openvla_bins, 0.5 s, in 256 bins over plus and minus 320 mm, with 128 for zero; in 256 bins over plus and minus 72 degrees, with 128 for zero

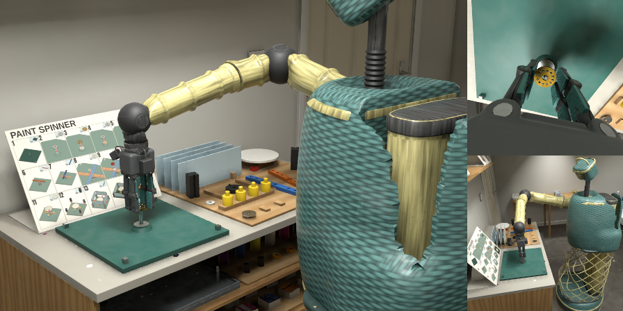R -253 126 1772, 1 96 29, 71 -22 67, 36. Base. Camera 731, -1 -96 -29

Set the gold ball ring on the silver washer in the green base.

128 132 129 128 128 128 69 128 128 128
